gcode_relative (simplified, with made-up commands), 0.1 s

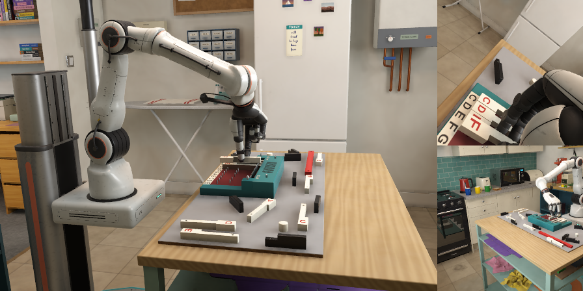R 506 83 88, -1 1 -100, 1 100 0, 8, tips 21 52 176, 34 81 178, 9 82 177, -14 60 80, -31 60 72. Base. Camera 766 -1240 434, -24 94 -22, 97 24 -3

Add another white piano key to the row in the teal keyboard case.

G91 G1 X0.3 Y-0.8 Z-2.9 A0.0 B0.7 C0.2 S0.0
